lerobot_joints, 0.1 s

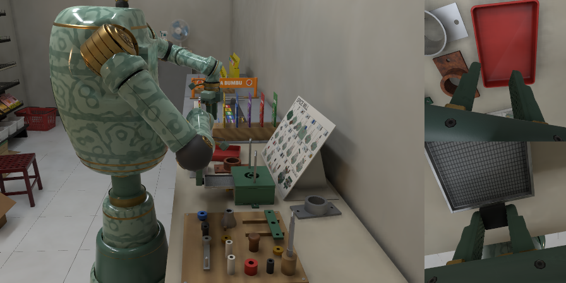R joints 43 15 -88 107 79 -113 -53, 248 -4 880, -2 0 -100, 1 -100 0, 27. L joints 35 75 -53 130 97 -100 53, 306 330 1000, 1 0 -100, 49 87 0, 36. Torso joints 452. Base. Camera 242 -1132 1431, 4 94 -34, 100 -4 0
{"right_j1.pos": 42.5, "right_j2.pos": 15.0, "right_j3.pos": -88.5, "right_j4.pos": 107.3, "right_j5.pos": 78.6, "right_j6.pos": -113.0, "right_j7.pos": -52.8, "right_grip.pos": 25, "left_j1.pos": 34.7, "left_j2.pos": 74.8, "left_j3.pos": -53.3, "left_j4.pos": 129.6, "left_j5.pos": 97.3, "left_j6.pos": -99.6, "left_j7.pos": 52.6, "left_grip.pos": 32, "t1.pos": 452.5, "forward.pos": 0.0, "left.pos": 0.0, "turn_left.pos": 0.0}

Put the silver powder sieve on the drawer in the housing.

{"right_j1.pos": 44.3, "right_j2.pos": 14.5, "right_j3.pos": -86.3, "right_j4.pos": 102.8, "right_j5.pos": 80.4, "right_j6.pos": -110.9, "right_j7.pos": -58.1, "right_grip.pos": 0, "left_j1.pos": 34.7, "left_j2.pos": 74.8, "left_j3.pos": -53.3, "left_j4.pos": 129.6, "left_j5.pos": 97.4, "left_j6.pos": -99.6, "left_j7.pos": 52.6, "left_grip.pos": 32, "t1.pos": 452.5, "forward.pos": 0.0, "left.pos": 0.0, "turn_left.pos": 0.0}
